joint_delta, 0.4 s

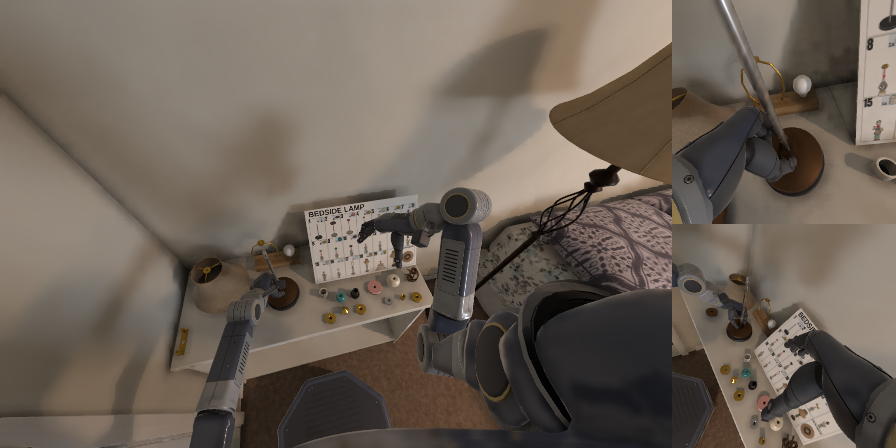R joints 31 19 -10 118 45 -114 -25, 391 -200 338, -12 17 -98, 82 58 0, 96, tips 15 -12 123, 21 106 124, 4 106 125, -13 107 122, -28 104 102. L joints -19 -2 9 79 4 -34 30, 481 102 64, 11 -39 -91, -97 -26 0, 14, tips 15 -26 124, 15 -67 126, 6 -44 63, -10 -43 56, -22 -42 51. Torso joints 715. Base. Camera 108 -18 831, 62 -15 -77, -23 -97 0

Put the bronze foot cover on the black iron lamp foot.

L501505499465501530498486t502482495i503518495m500500500r500501501l500500500 B500500500
